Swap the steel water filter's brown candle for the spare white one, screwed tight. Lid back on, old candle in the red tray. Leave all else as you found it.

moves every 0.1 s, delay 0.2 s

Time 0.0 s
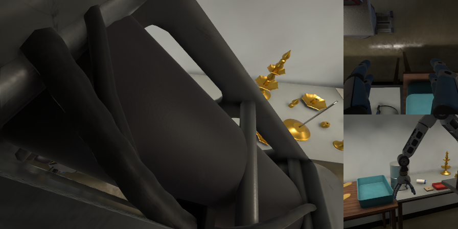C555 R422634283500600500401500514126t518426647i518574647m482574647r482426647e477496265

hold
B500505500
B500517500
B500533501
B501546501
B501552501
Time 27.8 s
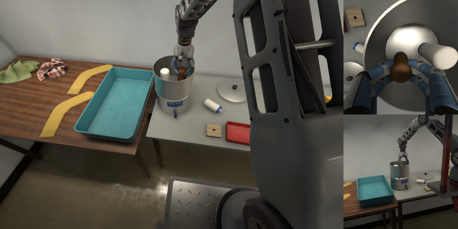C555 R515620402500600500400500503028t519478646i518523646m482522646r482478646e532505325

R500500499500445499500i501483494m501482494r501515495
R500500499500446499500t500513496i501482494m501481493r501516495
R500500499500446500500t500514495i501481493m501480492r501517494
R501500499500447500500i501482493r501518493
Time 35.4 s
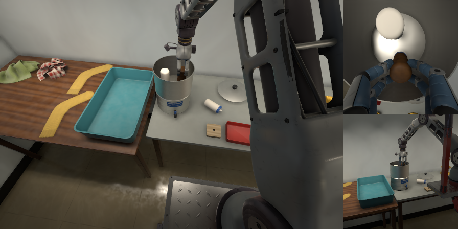C555 R515620402500600500487500599028t519478646i518522646m482521646r482479645e532505325

R499499499500446499500
R499500499500446500500
R499500499500446500500t499516494i501474489r501524490
R499499499500446499500
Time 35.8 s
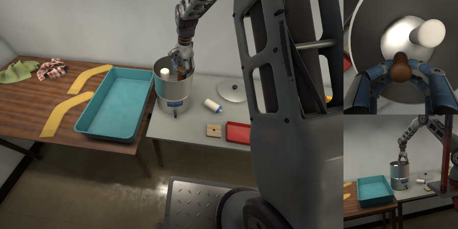C555 R515620402500600500419500559028t519478646i518522646m482521646r482479645e532505325

R500499499500446499500
R500500499500445500500
R500499499500445500500
R500499499500446500500
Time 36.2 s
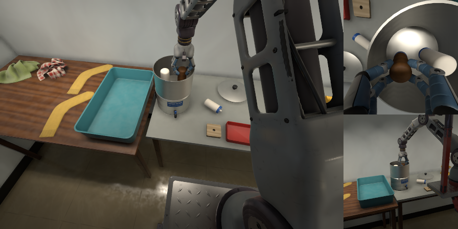C555 R515620402500600500402500482028t519478646i518522646m482521646r482478645e532505325

R500499499500446499500
R500498499500446499500
R500498499500447500500
R500497500500455500500
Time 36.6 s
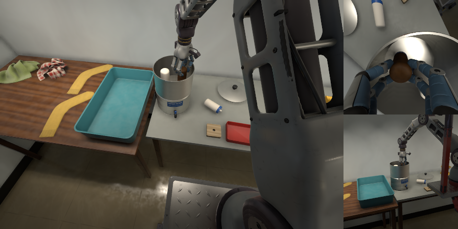C555 R515619402500600500445500416029t519478646i518522646m482521646r482478645e532505325

R501497500500465500500
R500497500500480500500
hold
hold
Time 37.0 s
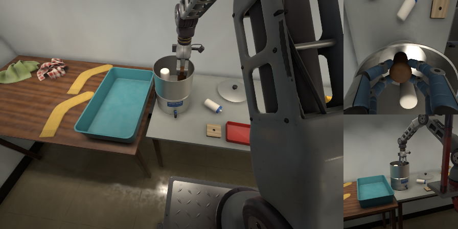C555 R515619402500600499495499400029t519478646i518522646m482521646r482478645e532505325

Rt500513495i501480492m501481493r501519493
R501496500t500504499i500493498m500493498r500507498
R501495500t500499500i500501500m500501500r500499500
R500494500
R500493500
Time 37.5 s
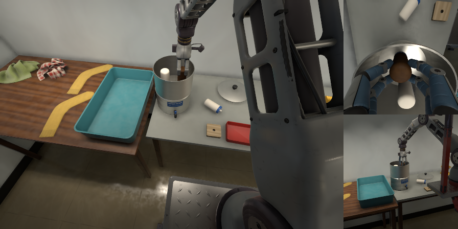C555 R515619402500600500495500400031t519476646i518523646m482522646r482477646e532504324

R500493500500502500500t500499500i500500499m500500499r500500499
R501495499500513500500t500497500i500502500m500502500r500498500
R501495499500527500500t500494500i500505500m500506500r500494500
R500495499500540500500m500507500r500493500
